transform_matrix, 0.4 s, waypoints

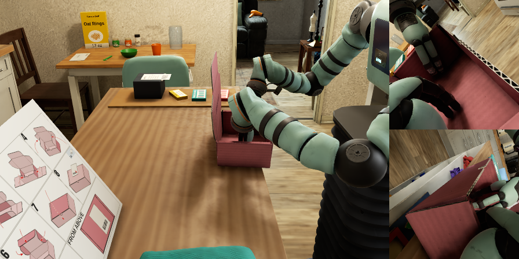R 438 -115 882, 37 -4 -93, 9 100 -1, 25, tips 13 24 103, 18 62 105, 3 61 105. L 454 32 874, 0 0 -100, 2 100 0, 37, tips 13 -18 104, 18 -67 105, 3 -67 105. Base. Camera 565 925 1363, 3 -90 -42, -100 -2 -2
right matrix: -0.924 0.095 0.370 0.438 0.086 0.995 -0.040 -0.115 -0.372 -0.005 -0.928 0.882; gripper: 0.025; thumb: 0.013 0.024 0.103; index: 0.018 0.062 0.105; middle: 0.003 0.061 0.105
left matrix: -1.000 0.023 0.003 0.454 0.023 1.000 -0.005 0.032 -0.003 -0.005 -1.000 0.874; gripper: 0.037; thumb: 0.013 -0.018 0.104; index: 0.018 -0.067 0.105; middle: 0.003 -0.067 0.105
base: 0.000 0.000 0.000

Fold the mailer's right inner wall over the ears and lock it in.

right matrix: -0.924 0.055 0.377 0.439 0.085 0.994 0.064 -0.118 -0.372 0.091 -0.924 0.884; gripper: 0.007; thumb: 0.013 0.034 0.101; index: 0.017 0.050 0.103; middle: 0.004 0.053 0.103
left matrix: -1.000 0.025 0.000 0.454 0.025 1.000 0.005 0.034 0.000 0.005 -1.000 0.868; gripper: 0.042; thumb: 0.013 -0.014 0.104
base: 0.000 0.000 0.001
